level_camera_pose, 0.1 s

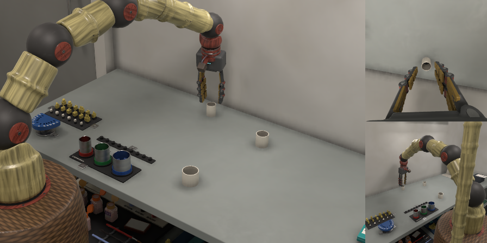R 105 985 1874, 5 99 13, -93 0 37, 51. Base. Camera 1063, 0 50 86, 100 0 0
R526746718505599513407500537051 B500500500

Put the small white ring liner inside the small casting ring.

R526747719
